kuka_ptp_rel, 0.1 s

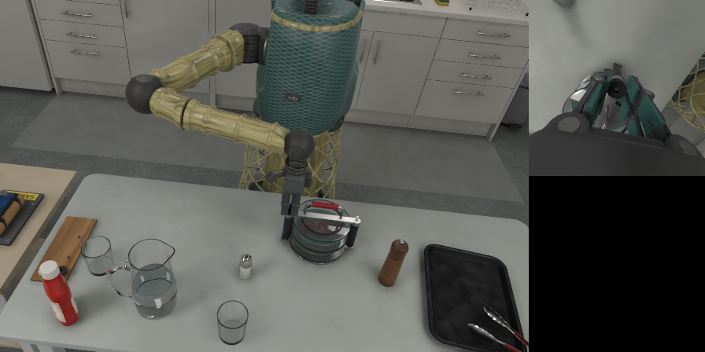R joints 92 22 87 109 91 88 165, 626 96 149, 0 0 -100, -98 -21 0, 27. Torso joints 561. Base. Camera 1578 203 1071, -75 -15 -65, -26 96 7

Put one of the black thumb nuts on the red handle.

GRIP(0.0)
